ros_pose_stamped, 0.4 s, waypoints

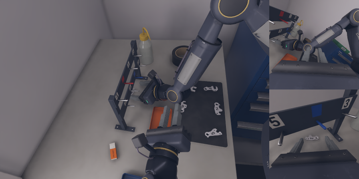R 612 -366 28, 79 -40 -46, -45 -89 0, 76. L 460 -167 196, -16 -99 -7, -84 10 54, 26. Camera 472 96 631, 20 -60 -78, -98 -12 -15
right_pose: {position: {x: 0.6122, y: -0.3665, z: 0.0280}, orientation: {x: 0.832, y: -0.198, z: 0.504, w: 0.122}}
right_gripper: {position: 0.0765}
left_pose: {position: {x: 0.4601, y: -0.1665, z: 0.1959}, orientation: {x: 0.611, y: -0.401, z: 0.280, w: 0.622}}
left_gripper: {position: 0.0264}

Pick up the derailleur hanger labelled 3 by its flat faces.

right_pose: {position: {x: 0.6388, y: -0.3689, z: 0.0150}, orientation: {x: 0.832, y: -0.197, z: 0.504, w: 0.122}}
right_gripper: {position: 0.0741}
left_pose: {position: {x: 0.4602, y: -0.1667, z: 0.1958}, orientation: {x: 0.612, y: -0.401, z: 0.280, w: 0.622}}
